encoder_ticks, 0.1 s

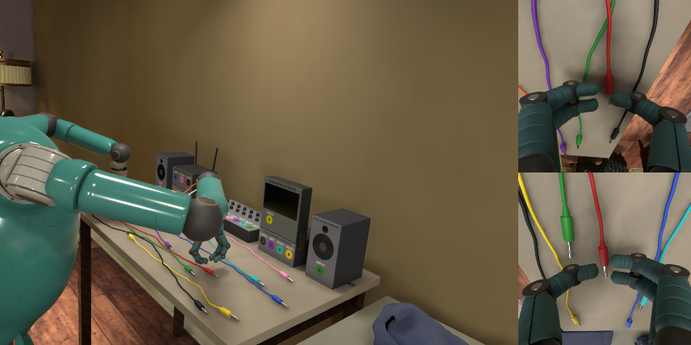R joints 67 52 -59 100 73 -98 56, 459 -216 34, 0 -13 -99, 100 3 0, 13, tips 0 -16 129, 12 15 131, -12 15 131. L joints 69 78 -71 115 82 -83 62, 388 334 36, -4 14 -99, -99 -16 1, 13, tips 0 16 129, 12 -14 130, -12 -15 130. Torso joints 485. Base. Camera -163 -1082 554, 66 72 -22, 75 -65 9
2816,2644,1377,3185,2880,937,2690,13,0,-16,129,12,15,131,-12,15,131,2829,2937,1236,3353,2984,1098,2755,13,0,16,129,12,-14,130,-12,-15,130,485,0,0,2048

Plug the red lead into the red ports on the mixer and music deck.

2800,2636,1366,3186,2857,961,2666,14,0,-15,129,12,15,131,-12,14,131,2810,2922,1228,3351,2961,1107,2808,14,0,16,129,12,-14,130,-12,-15,131,485,0,0,2048
